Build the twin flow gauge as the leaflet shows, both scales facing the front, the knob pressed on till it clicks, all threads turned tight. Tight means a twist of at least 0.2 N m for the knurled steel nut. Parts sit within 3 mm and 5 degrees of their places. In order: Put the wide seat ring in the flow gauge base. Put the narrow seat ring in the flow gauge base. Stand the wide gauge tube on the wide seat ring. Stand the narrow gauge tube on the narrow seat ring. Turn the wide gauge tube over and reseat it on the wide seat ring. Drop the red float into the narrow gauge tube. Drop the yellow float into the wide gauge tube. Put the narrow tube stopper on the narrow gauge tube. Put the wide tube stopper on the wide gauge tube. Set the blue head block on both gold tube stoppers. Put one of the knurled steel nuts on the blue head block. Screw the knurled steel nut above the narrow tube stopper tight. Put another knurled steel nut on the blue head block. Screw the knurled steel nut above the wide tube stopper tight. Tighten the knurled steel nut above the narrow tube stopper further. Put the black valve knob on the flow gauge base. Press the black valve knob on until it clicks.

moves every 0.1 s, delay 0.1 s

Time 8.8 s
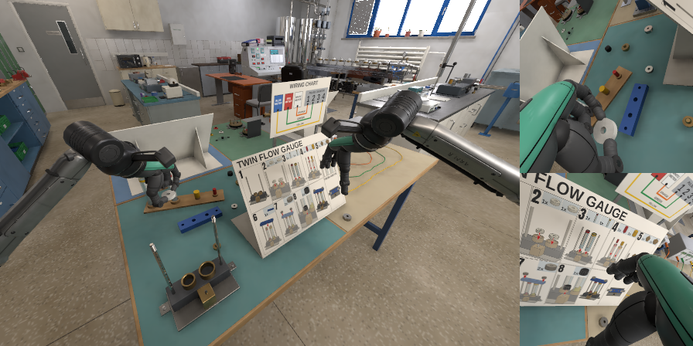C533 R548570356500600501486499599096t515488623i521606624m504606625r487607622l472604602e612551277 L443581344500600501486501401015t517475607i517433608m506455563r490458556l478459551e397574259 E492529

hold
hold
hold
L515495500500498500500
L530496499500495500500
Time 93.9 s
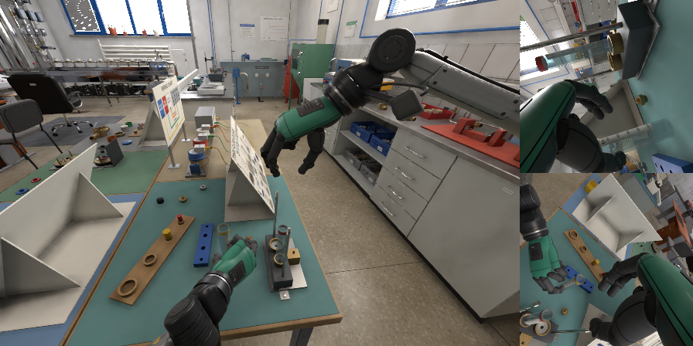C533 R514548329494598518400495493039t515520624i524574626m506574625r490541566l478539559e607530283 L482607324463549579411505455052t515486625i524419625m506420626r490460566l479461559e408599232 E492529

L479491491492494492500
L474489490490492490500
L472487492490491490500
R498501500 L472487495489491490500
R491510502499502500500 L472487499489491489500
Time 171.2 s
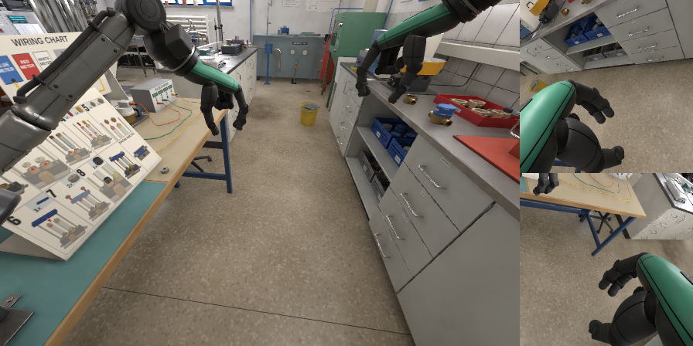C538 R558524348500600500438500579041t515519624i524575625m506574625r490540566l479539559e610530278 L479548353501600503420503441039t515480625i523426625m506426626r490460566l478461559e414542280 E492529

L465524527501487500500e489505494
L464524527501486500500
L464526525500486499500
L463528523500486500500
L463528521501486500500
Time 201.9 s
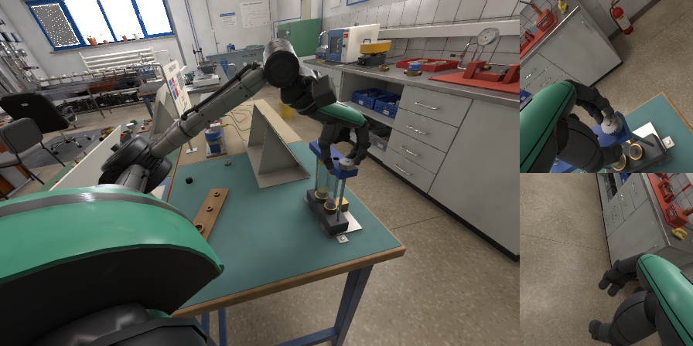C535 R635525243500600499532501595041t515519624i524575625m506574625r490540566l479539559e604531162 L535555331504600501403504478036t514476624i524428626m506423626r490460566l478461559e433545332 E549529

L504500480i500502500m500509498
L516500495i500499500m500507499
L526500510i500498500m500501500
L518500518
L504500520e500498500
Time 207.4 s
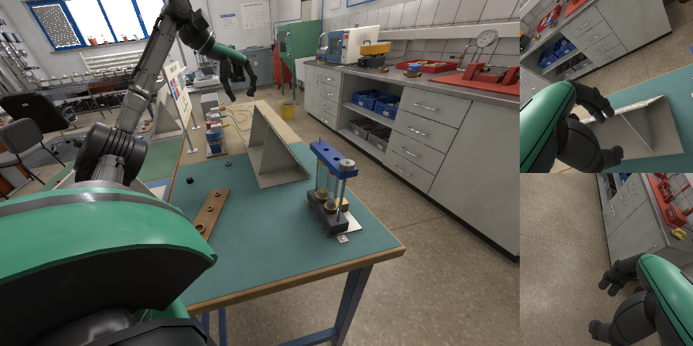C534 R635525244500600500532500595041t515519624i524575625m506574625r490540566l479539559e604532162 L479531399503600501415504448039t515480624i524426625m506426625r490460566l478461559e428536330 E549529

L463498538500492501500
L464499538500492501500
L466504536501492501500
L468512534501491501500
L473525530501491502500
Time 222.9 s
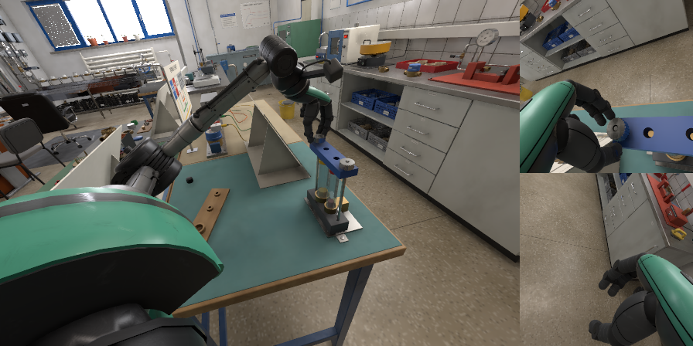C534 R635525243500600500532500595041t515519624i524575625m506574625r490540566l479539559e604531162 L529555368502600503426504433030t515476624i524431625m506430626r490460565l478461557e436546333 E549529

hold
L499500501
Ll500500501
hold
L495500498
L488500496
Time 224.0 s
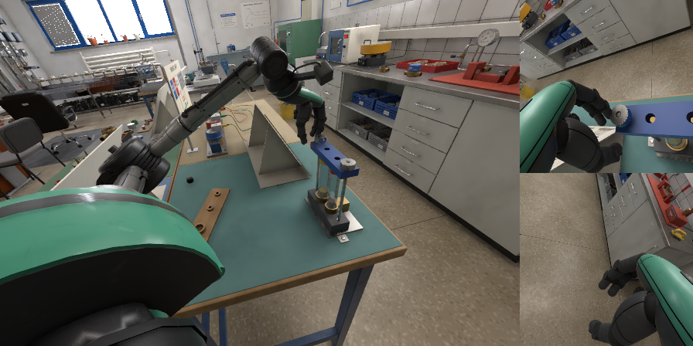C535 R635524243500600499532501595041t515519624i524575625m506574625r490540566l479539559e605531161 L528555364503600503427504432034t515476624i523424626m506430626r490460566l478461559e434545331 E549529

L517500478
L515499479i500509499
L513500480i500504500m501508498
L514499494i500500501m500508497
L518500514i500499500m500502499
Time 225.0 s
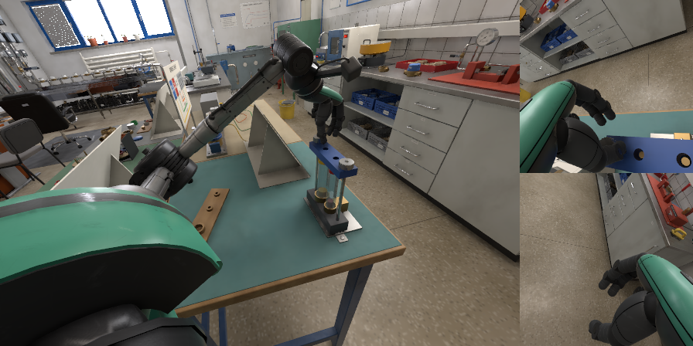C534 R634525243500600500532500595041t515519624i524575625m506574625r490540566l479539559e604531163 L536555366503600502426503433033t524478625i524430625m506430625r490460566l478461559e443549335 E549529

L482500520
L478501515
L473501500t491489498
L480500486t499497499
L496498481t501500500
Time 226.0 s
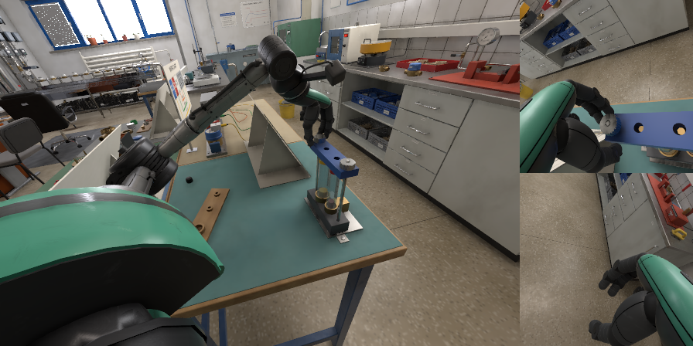C535 R634525243500600499532501595041t515519624i524575625m506574625r490540566l479539559e604531162 L531555360503600503427504432035t514476624i524428626m506424627r490460566l478461559e436547332 E549529

L513499480m500507498
L515499494i500499500m500509498
L518500514m500503499
L512501525m500500501
L499501522
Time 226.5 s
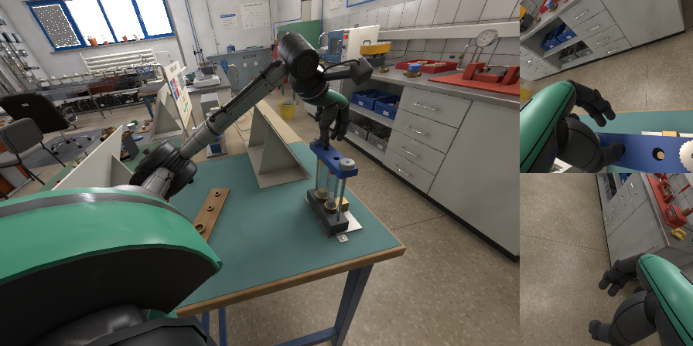C534 R635525243500600500532500595041t515519624i524575625m506574625r490540566l479539559e604531162 L539555361502600502427503432030t515476624i524430625m506431625r490460566l478461559e446550335 E549529

L488499517
L484498515
L483499516t494500500
L483500520
L479501514t489492499
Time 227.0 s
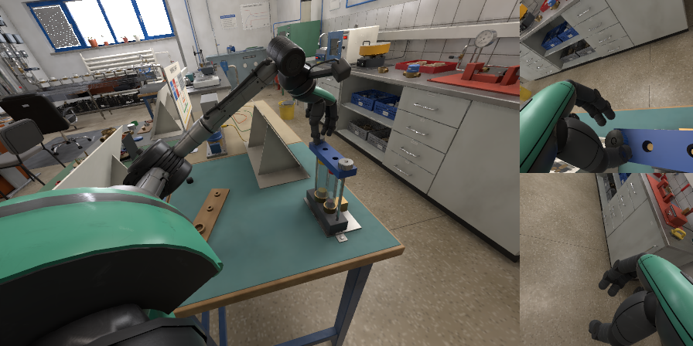C534 R635525243500600500532500595041t515519624i524575625m506574625r490540566l479539559e604531163 L532555370502600502427503432039t518484625i524430625m506430626r490460566l478461559e441548335 E549529

L473501499t492489498
L479500486t499497499
L496498482t501500500
L510499483
L515500485
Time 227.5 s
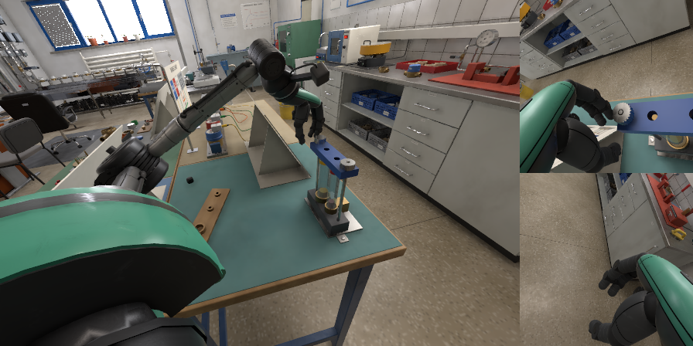C534 R635525243500600500532500595041t515519624i524575625m506574625r490540566l479539559e605531162 L526555365502600503427504431032t514476624i522427626m506430626r490460566l478461559e433545332 E549529

L518501481i501504500
L516500479t501500500i501509499
L515499479i500509499m501502499
L514499480
L514500494i500499500m500509497
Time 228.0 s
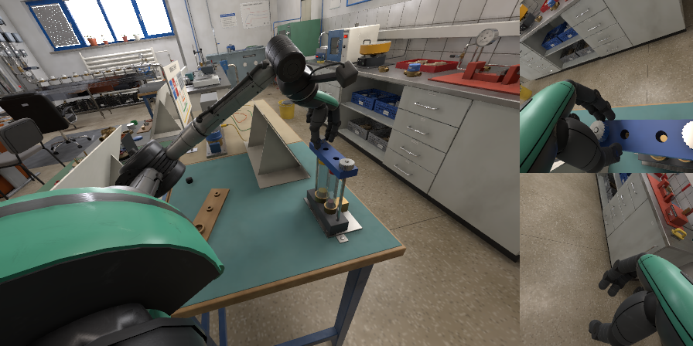C534 R635525243500600500532500595041t515519624i524575625m506574625r490540566l479539559e604531162 L534555356502600502427503432030t515476624i524432625m507429626r490460566l478461559e440549334 E549529

L517501514m500502499
L512501524
L500500522m500498500
L489499517e489494499
L484498515
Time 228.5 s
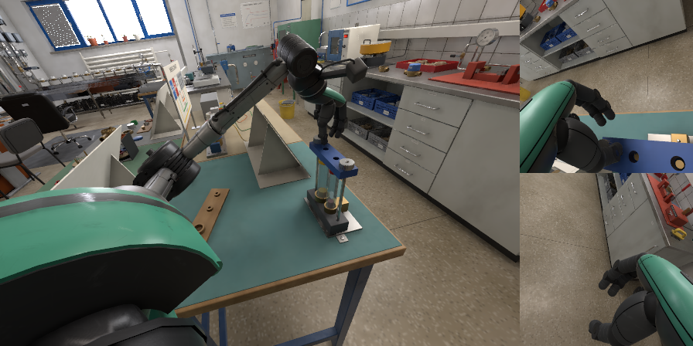C535 R634525243500600500532500595041t515519624i524575625m506574625r490540566l479539559e604531162 L537556365502600502426503432031t520476624i524430625m507430625r490460566l478461559e444549335 E549529

L483499517t494500500m500500501
L483500520
L482500515t489492499
L485501502t492489498
L489500492t499497500
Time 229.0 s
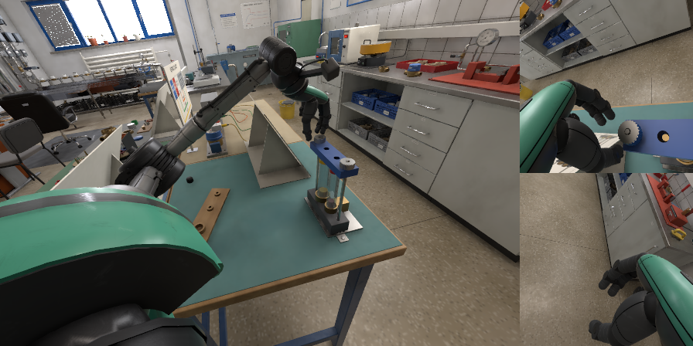C535 R634524243500600499532500595041t515519624i524575625m506574625r490540566l479539559e605531162 L529556370502600502427503432031t514476624i524430625m506430626r490460566l478461559e437547332 E549529

Lt501500500
hold
L500500500
hold
hold
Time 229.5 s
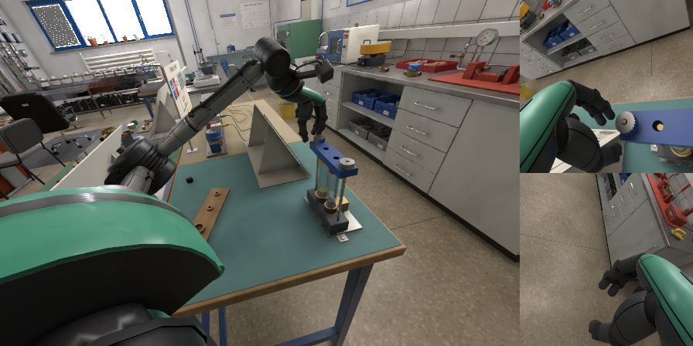C535 R634524243500600500532500595041t515519624i524575625m506574625r490540566l479539559e604531162 L527555369502600502427503432031t514476624i524430625m506430626r490460566l478461559e435546332 E549529

L491500497
L485499494501501500500
L493499491
L507500487
L514500485
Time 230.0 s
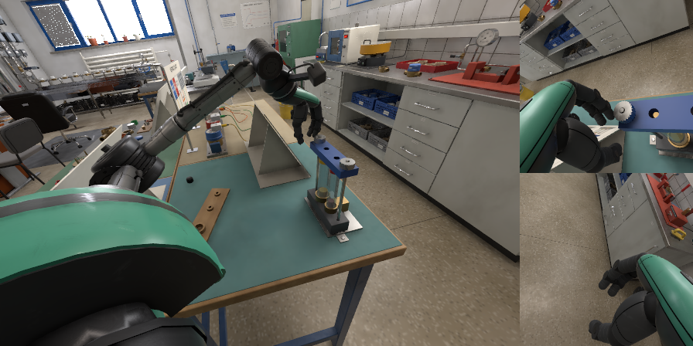C535 R634524243500600500532500595041t515519624i524575625m506574625r490540566l479539559e605531162 L525555366502600503426504432031t514476624i523430625m506430626r490460566l478461559e431544331 E549529

L517500483
L518500479499501500500
L515500478i501510499
L514499478i500509499
L513500485i500502500m500510497
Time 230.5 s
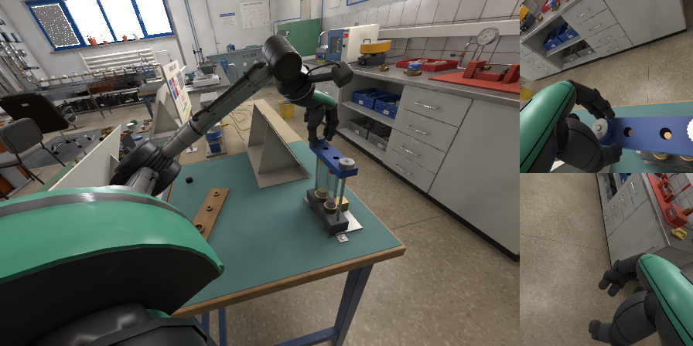C535 R634525243500600500532500595041t515519624i524575625m506574625r490540566l479539559e604531162 L533555357503600503426504432032t514476624i524431625m507426627r490460566l478461559e438548333 E549529

L516500504i500499500m500507498
L517500522m500501499
L507500525m500499500
L493500519
L485499515
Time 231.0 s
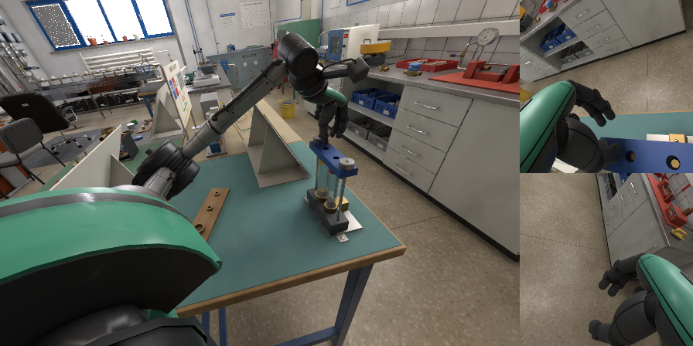C535 R634525243500600500532500595041t515519624i524575625m506574625r490540566l479539559e604531162 L537556364502600502426503433031t518476624i524430625m506431625r490460566l478461559e444550335 E549529

L483499516
L483499519t492499500m500499501
L481500519
L476501507t490490498
L474501491t497496499
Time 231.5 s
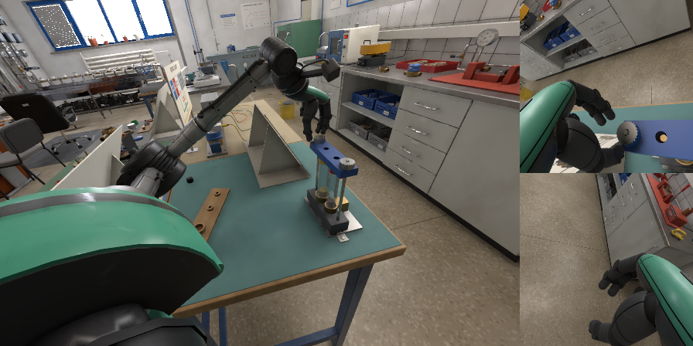C535 R634524243500600500532500595041t515519624i524575625m506574625r490540566l479539559e604531162 L528556370502600502426503432032t514477624i524430625m506430626r490460566l478461559e436547332 E549529

L487498482t501499500
L504498481t503501501
L513500484e510503504
L517501483e513504505
L518500479i501506500
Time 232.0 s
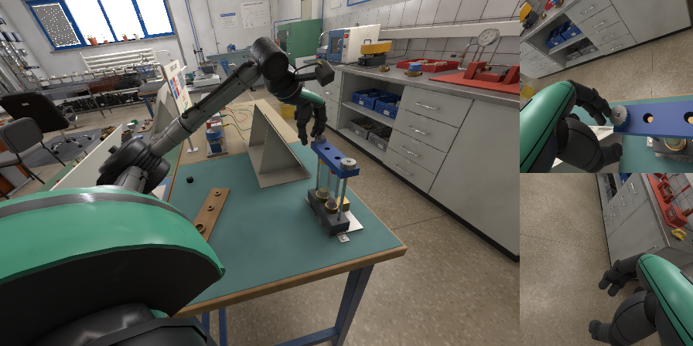C535 R634524243500600499532501595041t515519624i524575625m506574625r490540566l479539559e605531161 L528555363503600503427504432036t515476625i523422626m506430626r490460566l478461559e434545331 E549529

L516499478i501510499
L514499478i500509499m501505499
L513500484i501502500m501510498
L516500504i500499500m500507498
L517501522m500501499
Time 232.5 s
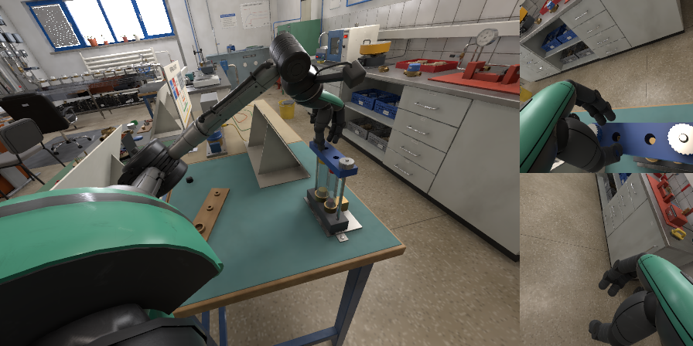C534 R634524243500600500532500595041t515519624i524575625m506574625r490540566l479539559e605531163 L536555357503600503426504432030t515476625i524432625m507432625r490460566l478461559e443549335 E549529

L507500525
L494500519
L486498516
L483499516
L482500518t492499499
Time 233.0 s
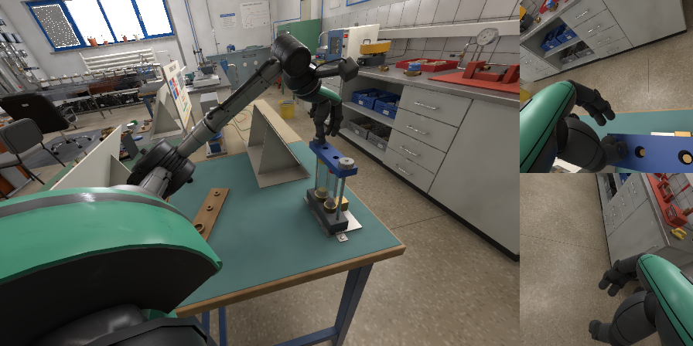C534 R634524243500600500532500595041t515519624i524575625m506574625r490540566l479539559e604531163 L534555367503600502426503433036t525481625i523431625m507431625r490460566l478461559e442549335 E549529

L481500519t489495499
L477500507t490490498
L474500491t498496499
L487499482t501499500
L503499481
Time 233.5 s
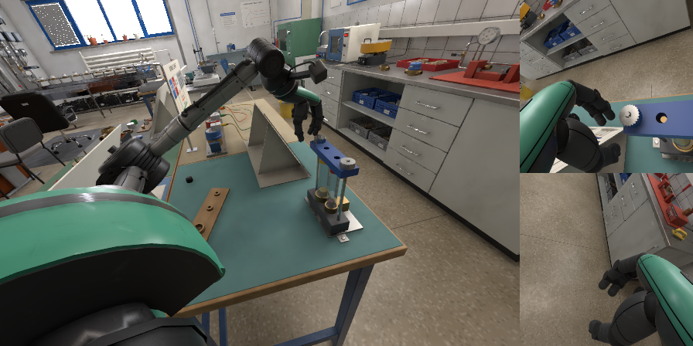C535 R634524243500600500532500595041t515519624i524575625m506574625r490540566l479539559e605531162 L524555367503600503426504433030t513475624i523431625m507431625r490460566l478461559e430544331 E549529

L513500484
L517500483
L518500479
L516500478i501510499
L515500478i501510499
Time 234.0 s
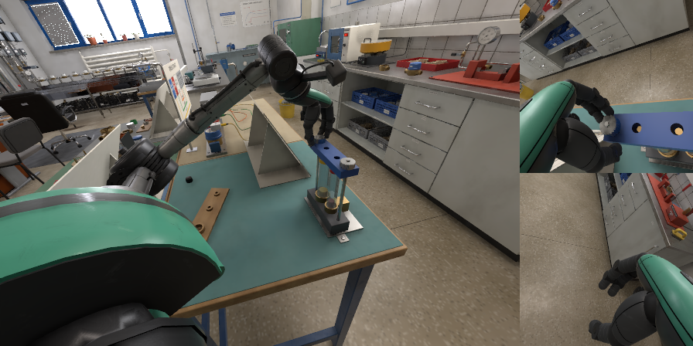C535 R634524243500600499532501595041t515519624i524575625m506574625r490540566l479539559e604531162 L531555359503600503427504432035t514476624i523429625m506422626r490460566l478461559e437547332 E549529

L513499484i501503499m500509498
L515500504i500499500m500506499
L517500522m500501500
L507501525
L494500519
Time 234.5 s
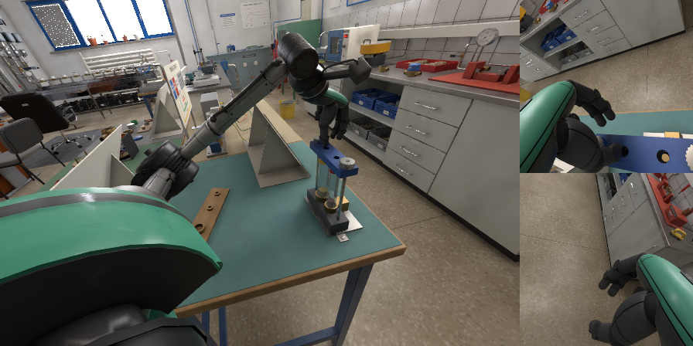C535 R634524243500600500532500595041t515519624i524575625m506574625r490540566l479539559e604531162 L538555362502600502426503433030t515476624i524431625m507431625r490460566l478461559e446550335 E549529

L486498515m500499500e485495497
L483498516t497500500e485493497
L482499519t492499499
L482500519t489495499
L485501508t489490498
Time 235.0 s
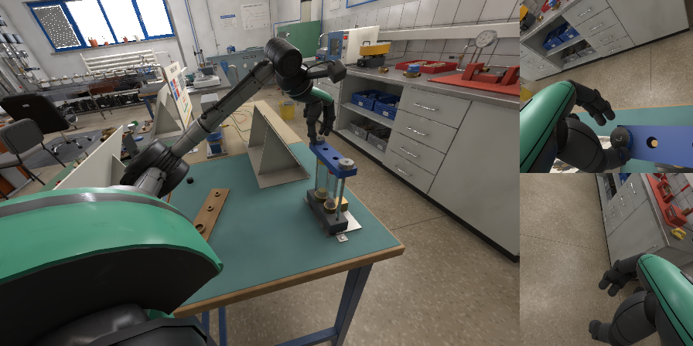C534 R635525243500600500532500595041t515519624i524575625m506574625r490540566l479539559e605531162 L531555371503600503426504432033t515479624i524431625m507430625r490460566l478461559e439548334 E549529

L487501495t497496499
L492499491t501499500
Lt503501501
hold
hold
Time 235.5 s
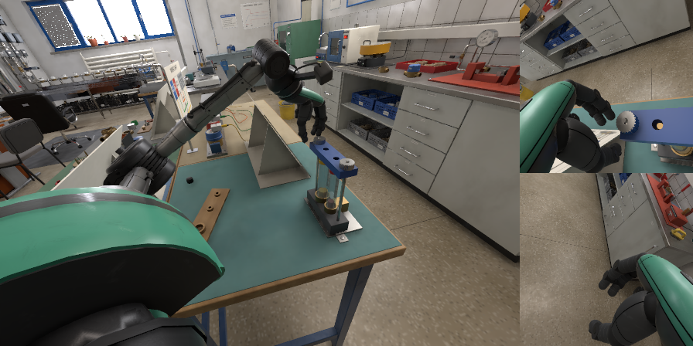C534 R635525243500600500532500595041t515519624i524575625m506574625r490540566l479539559e604531162 L527555369503600503426504433031t514476624i524431625m507430625r490460566l478461559e434546333 E549529

hold
hold
L492499498
L487499496
L495499492
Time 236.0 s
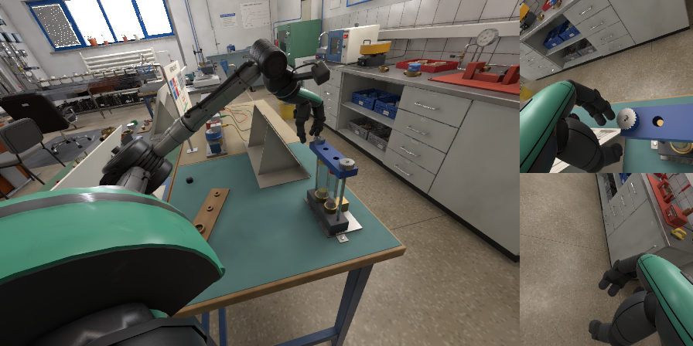C534 R635525243500600500532500595041t515519624i524575625m506574625r490540566l479539559e604531162 L524556368502600503426504433031t515476624i524431625m507430625r490460566l478461559e431545331 E549529

L507499487
L513500485
L516500483
L518500479
L517499478i501508499
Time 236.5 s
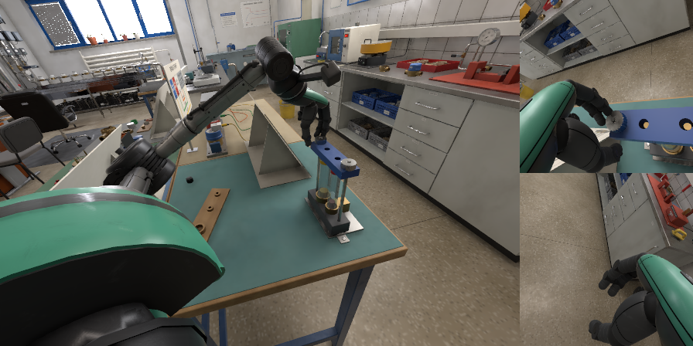C535 R635525243500600499532501595041t515519624i524575625m506574625r490540566l479539559e604531161 L530556362503600503427504431035t515476624i524424626m506428625r490460566l478461559e436547332 E549529

L516499478i501509499
L515499483i500503500m501508499
L516500503i501500500m500505499
L516500522i500498500m500501500
L506501525
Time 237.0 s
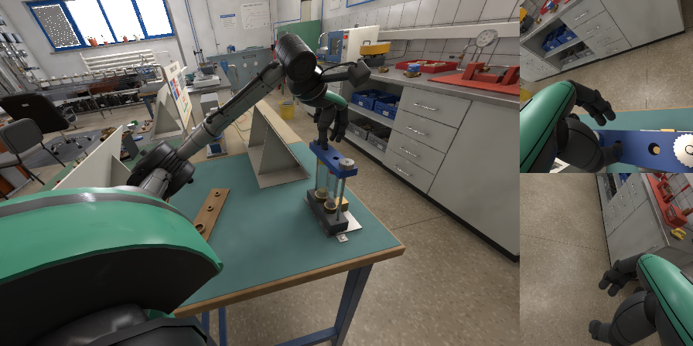C534 R635525243500600500532500595041t515519624i524575625m506574625r490540566l479539559e605531162 L538556360502600503426503432031t515477625i524431625m507431625r490460566l479461559e446550335 E549529

L493500519
L486499515
L483498516
L482499519t491499499
L481500519t489500500
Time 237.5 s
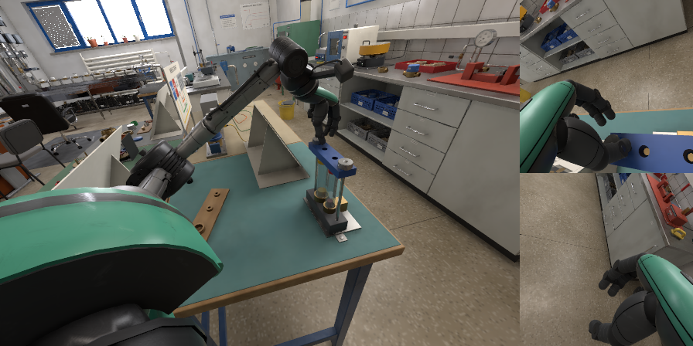C534 R634525243500600500532500595041t515519624i524575625m506574625r490540566l479539559e604531163 L534555368503600502426504433032t533477624i524430625m507431625r490460566l479461559e441549335 E549529

L478500511t482499500
L477500503t477495500
L488501497t485492498
Lt497498500
Lt502500500
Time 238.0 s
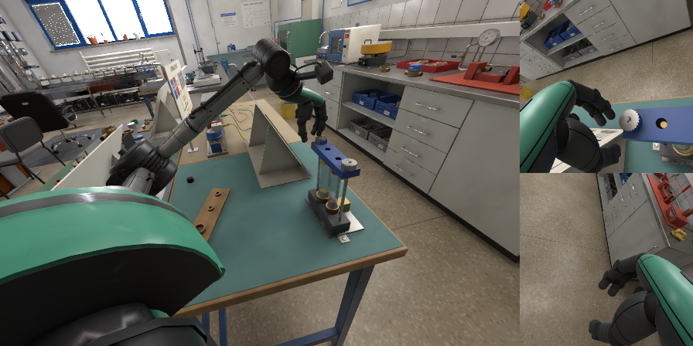C535 R635524244500600499532500595041t515519624i524575625m506574625r490540566l479539559e605531162 L527556369503600502426504432030t510475624i524430625m507431625r490460566l479461559e435547332 E549529

hold
hold
Lt501500500
L498500501
L498499501
